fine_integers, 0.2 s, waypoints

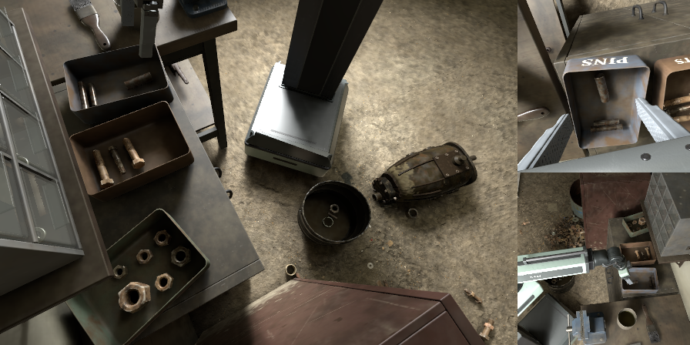R 517 -416 1039, 29 -26 -92, 67 74 0, 90. Camera 906 -47 1490, -35 -5 -93, -29 95 6
51689,-41574,103867,9859,25744,-2041,9014

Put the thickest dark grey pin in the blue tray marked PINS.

done
